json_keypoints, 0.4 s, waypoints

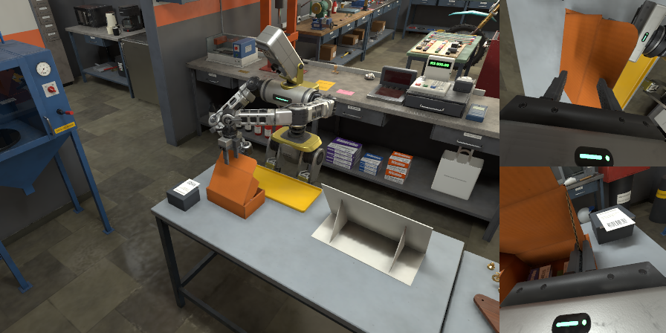R 506 -88 916, 97 -1 -24, -2 -100 -3, 2. L 522 9 1051, 1 0 -100, -100 -4 -1, 56. Base. Camera 1460 919 1883, -63 -54 -56, -64 77 -3
{"right": {"points": [389.7, -86.8, 944.7, 506.4, -77.2, 916.2, 505.9, -99.5, 915.5]}, "left": {"points": [521.7, 9.4, 1170.7, 484.2, 7.7, 1050.5, 560.5, 10.5, 1050.9]}, "base": [0.0, 0.0, 0.000]}

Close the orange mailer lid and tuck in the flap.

{"right": {"points": [390.3, -86.8, 944.9, 507.0, -78.5, 916.2, 506.5, -98.7, 915.6]}, "left": {"points": [501.3, 9.0, 1113.6, 468.7, 7.5, 992.6, 540.5, 10.2, 994.6]}, "base": [0.1, 0.0, 0.000]}
